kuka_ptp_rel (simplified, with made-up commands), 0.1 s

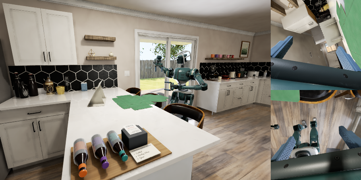R joints 154 48 -120 107 -46 100 -128, 348 -228 360, 0 0 -100, 0 -100 0, 110. L joints 54 43 -84 119 -55 -27 -17, 471 -14 160, 64 -76 11, 54 34 -77, 110. Torso joints 454. Base. Camera 1991 1021 466, -66 -73 -20, -74 67 -1

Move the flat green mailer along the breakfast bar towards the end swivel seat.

R: PTP_REL {A1 -0.04, A2 0.08, A3 -0.04, A4 0.17, A5 -0.07, A6 -0.12, A7 0.05}
L: PTP_REL {A1 -3.01, A2 0.07, A3 0.36, A4 1.10, A5 1.07, A6 -3.98, A7 2.96}
SET_torso({t1 1.0})
